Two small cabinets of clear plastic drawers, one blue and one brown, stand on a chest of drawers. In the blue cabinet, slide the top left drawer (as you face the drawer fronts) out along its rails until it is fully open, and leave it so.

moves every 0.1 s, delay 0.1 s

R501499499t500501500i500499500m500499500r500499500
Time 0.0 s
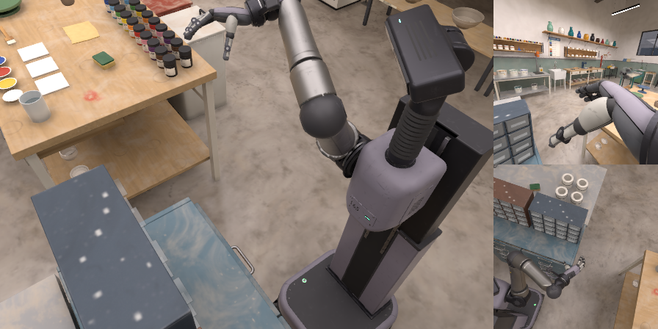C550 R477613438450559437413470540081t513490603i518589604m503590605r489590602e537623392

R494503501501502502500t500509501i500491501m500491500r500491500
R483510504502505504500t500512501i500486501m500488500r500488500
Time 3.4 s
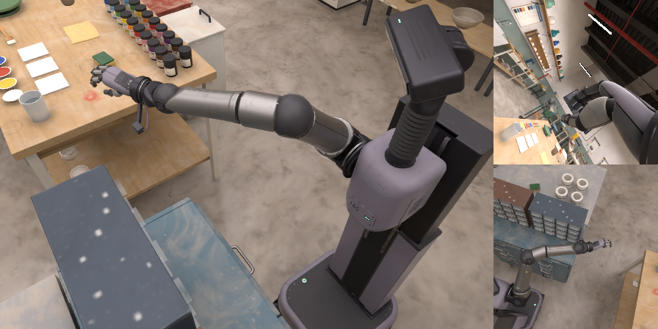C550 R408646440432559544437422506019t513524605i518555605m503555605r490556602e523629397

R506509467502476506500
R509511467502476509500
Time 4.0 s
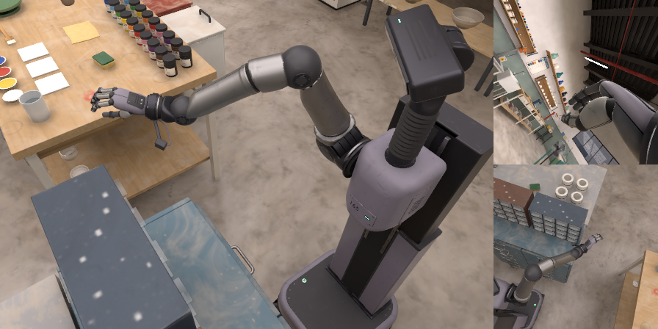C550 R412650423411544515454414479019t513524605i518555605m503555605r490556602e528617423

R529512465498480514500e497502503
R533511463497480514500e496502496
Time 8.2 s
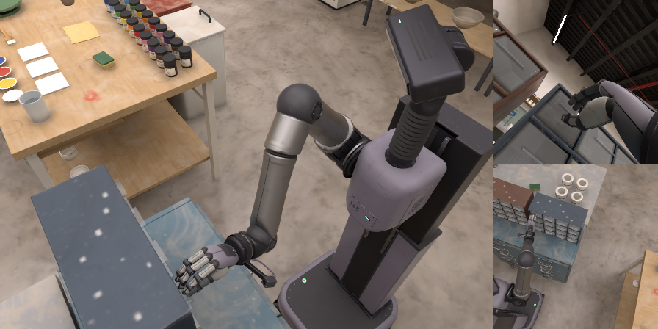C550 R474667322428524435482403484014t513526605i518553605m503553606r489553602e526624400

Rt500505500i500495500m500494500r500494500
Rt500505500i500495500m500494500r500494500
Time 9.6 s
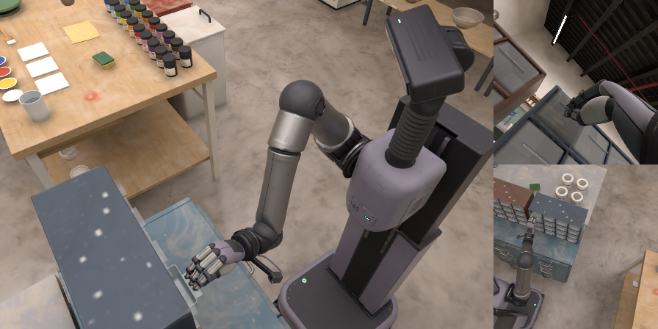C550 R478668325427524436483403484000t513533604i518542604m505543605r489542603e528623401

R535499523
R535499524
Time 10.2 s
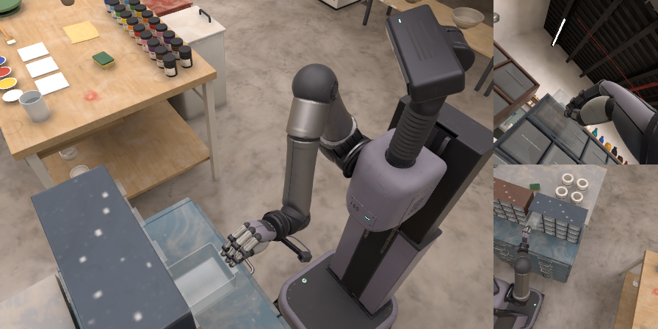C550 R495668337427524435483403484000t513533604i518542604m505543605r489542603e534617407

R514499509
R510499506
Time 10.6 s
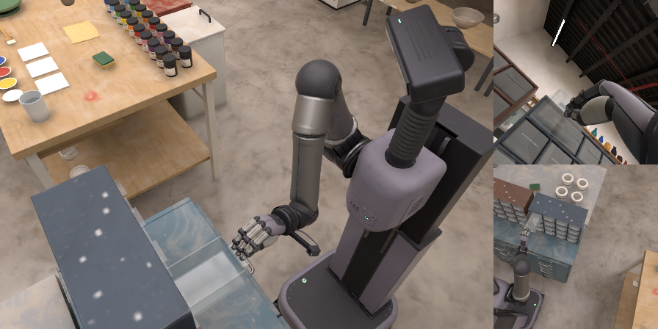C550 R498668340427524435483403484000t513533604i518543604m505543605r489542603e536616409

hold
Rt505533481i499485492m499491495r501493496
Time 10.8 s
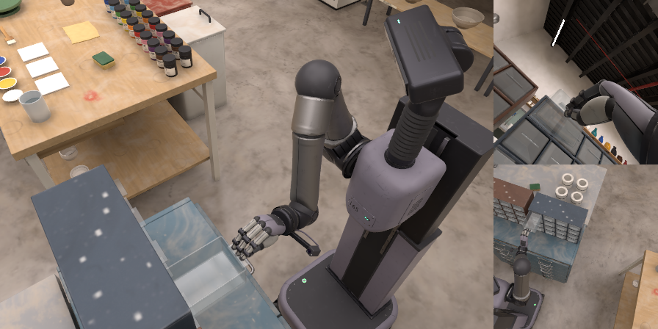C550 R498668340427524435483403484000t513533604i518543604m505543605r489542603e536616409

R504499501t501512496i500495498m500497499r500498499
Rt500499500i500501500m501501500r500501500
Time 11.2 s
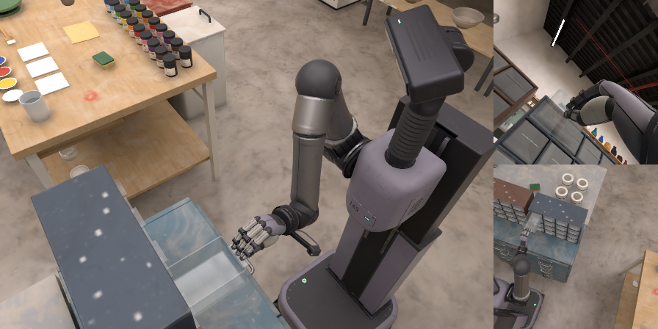C550 R499668340427524435482403484001t513531605i518544605m504545605r489544603e536616409

R516499494t501497500i500504500m501504500r501504500
R521499490t500489499i500512500m500512500r500514499
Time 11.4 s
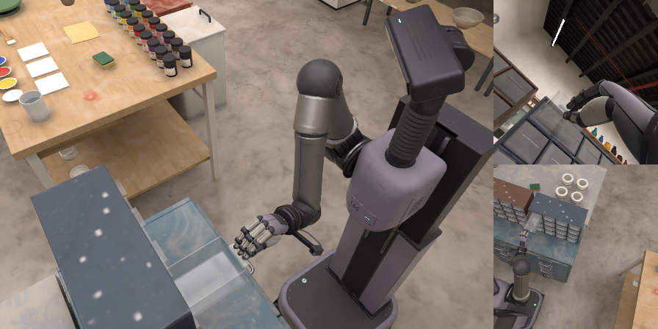C550 R501667340427524435482403484004t513530605i518546605m505546605r489546603e536616409

R525497488501501499500t500482500i500520501m499517500r500518500
R526492488502501498500t500477500i500526501m499525500r500521500
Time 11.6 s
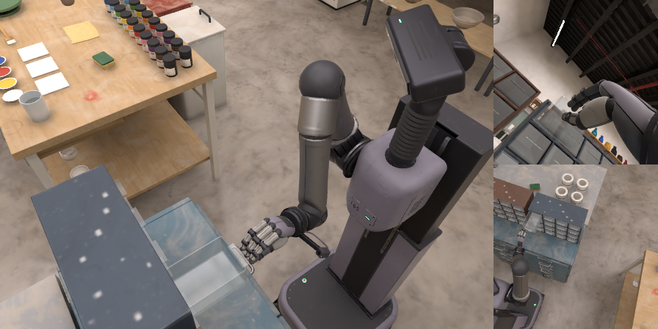C550 R504667338427524435482403484017t513524605i518553605m505553605r489553602e537616407

R525484490504500495500t500474500i500527500m499527500r501524500e504493519
R521474492508500491500t500476499i500523499m499525500r501522500e493493542
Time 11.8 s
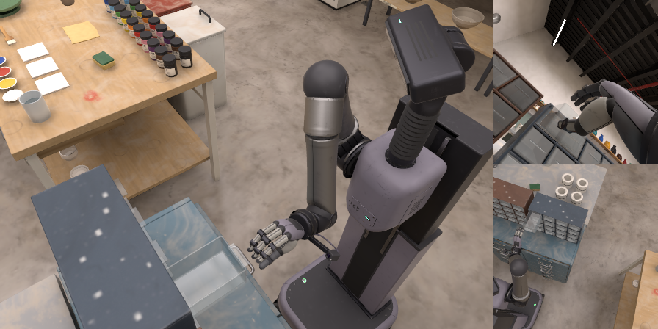C550 R509666336427526436481403483048t513509605i518570606m504569606r489567603e539615407

R518466495511500488500r500516499e483496558
R514460497512499486500i500506499r500510499e478502561
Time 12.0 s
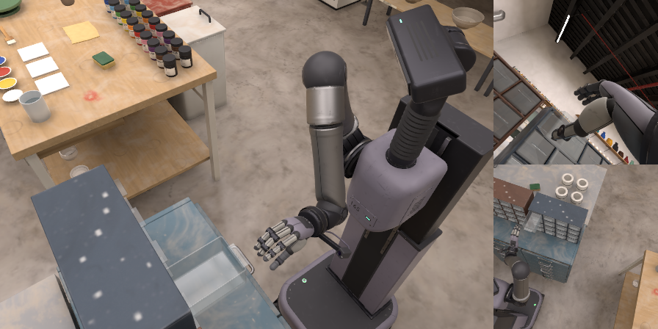C550 R512662335429533438475406478079t513494604i518586605m504585606r490582603e539614413

R512459498512499486500r500506499e476508553
R509465498510499488500t500499500i500501500e478510539
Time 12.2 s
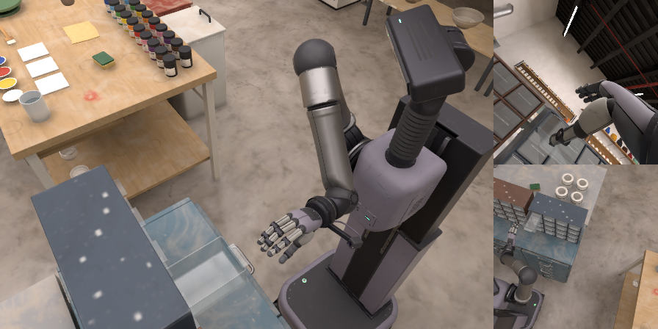C550 R515655334432544441467410471081t513490603i518589604m503589606r490588602e535613423

R507473498508499491500e481511524
R504484498505499495500e488507513
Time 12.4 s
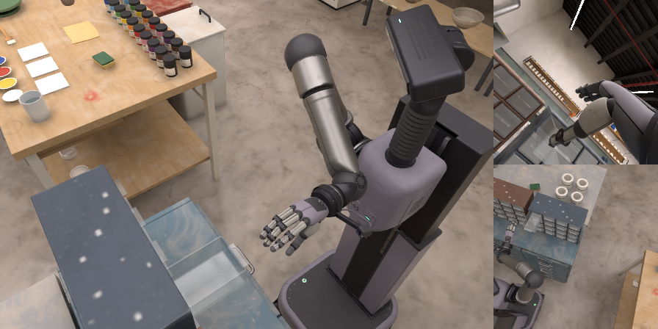C550 R516649334436552444461415466081t513489603i518589604m503589606r490590602e531615431

hold
hold
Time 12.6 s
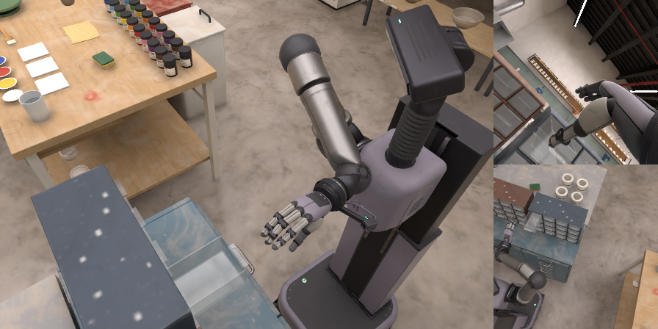C550 R517647334438555445458417463081t513490603i518588604m503589606r490590602e529617434

hold
hold
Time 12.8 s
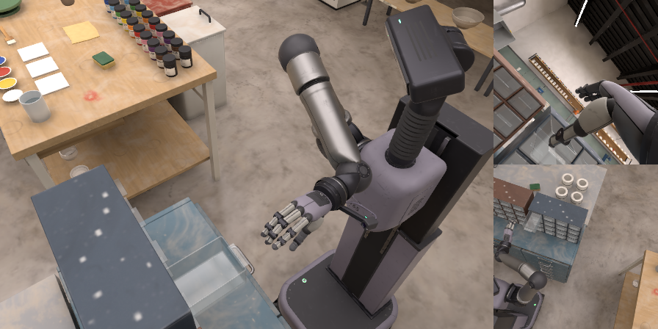C550 R517647334438556445458417463081t513490603i518588604m503589606r490590602e528617434

hold
hold
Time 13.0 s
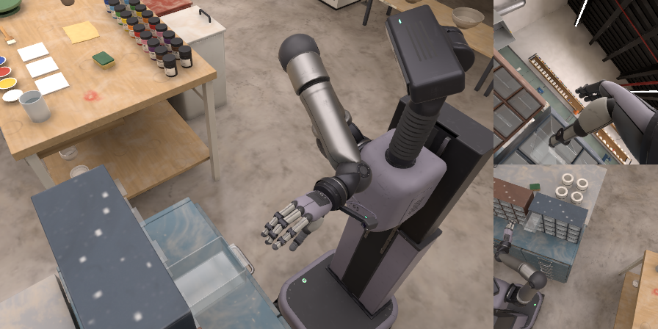C550 R517647334438556445458417463081t513490603i518588604m503589606r490590602e528617434

R500501499
hold
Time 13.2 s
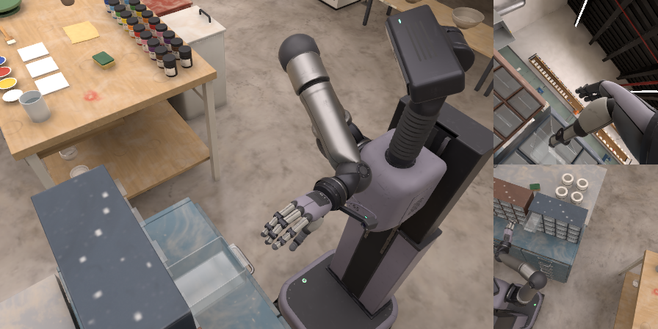C550 R517647334438556445458417463081t513490603i518588604m503589606r490590602e528617434

hold
R500500499
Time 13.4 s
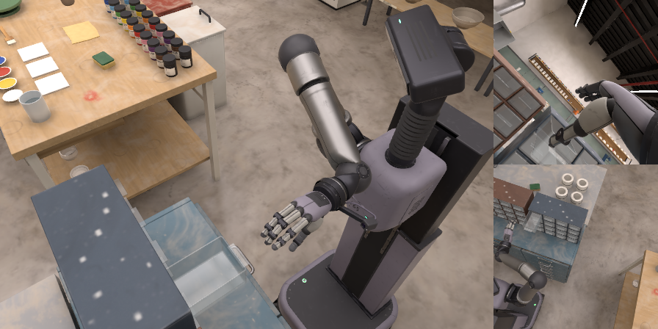C550 R517647334438556445458417463081t513490603i518588604m503589606r490590602e528617434

hold
hold
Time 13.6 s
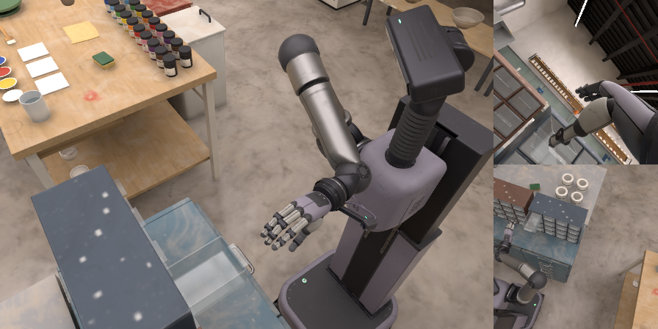C550 R517647334438556445458417463081t513490603i518588604m503589606r490590602e528617434

hold
hold
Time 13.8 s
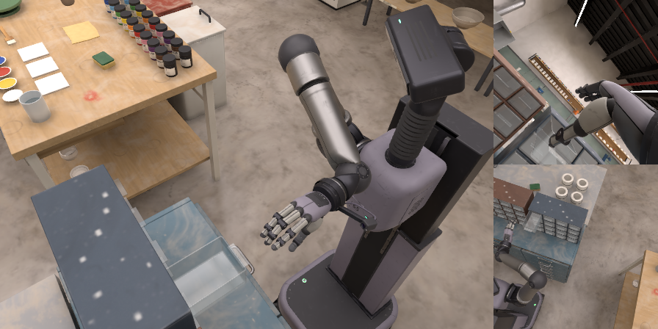C550 R517647334438556445458417463081t513490603i518588604m503589606r490590602e528617434

hold
hold
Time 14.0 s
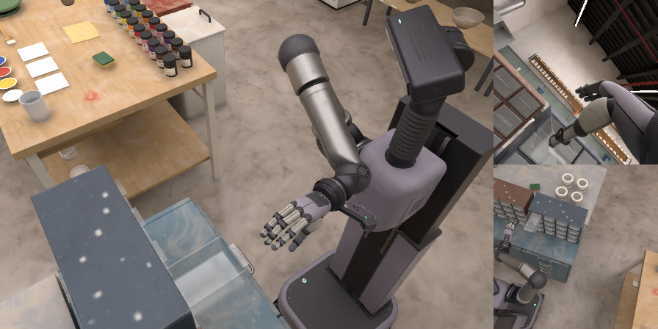C550 R517647334438556445458417463081t513490603i518588604m503589606r490590602e528617434

hold
hold
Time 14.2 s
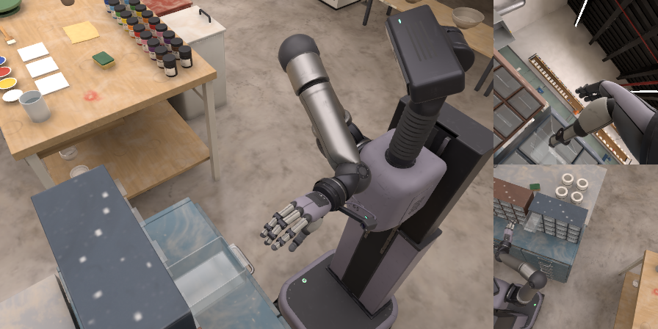C550 R517647334438556445458417463081t513490603i518588604m503589606r490590602e528617434

hold
hold
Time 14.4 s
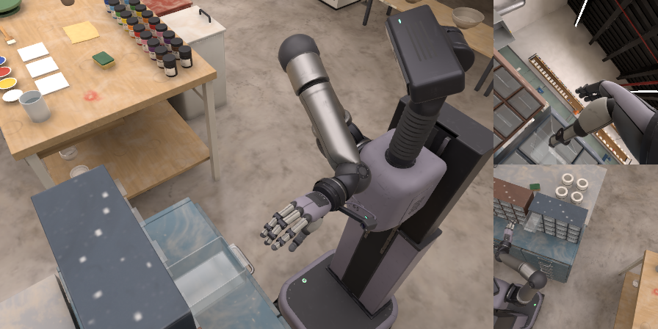C550 R517647334438556445458417463081t513490603i518588604m503589606r490590602e528617434

hold
hold
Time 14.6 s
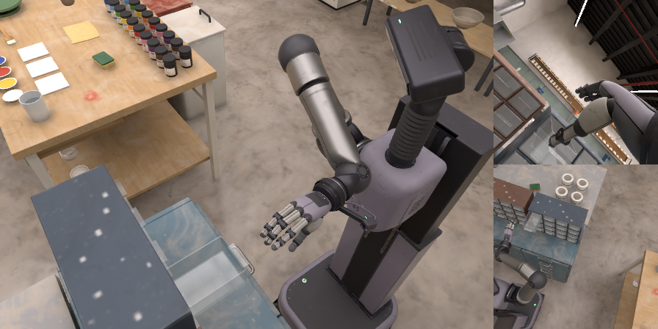C550 R517647334438556445458417463081t513490603i518588604m503589606r490590602e528617434

hold
hold
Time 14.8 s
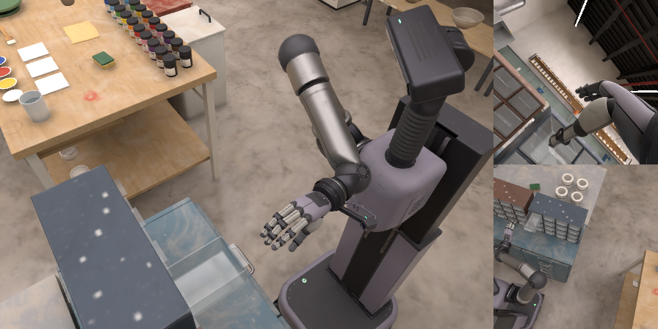C550 R517647334438556445458417463081t513490603i518588604m503589606r490590602e528617434

done
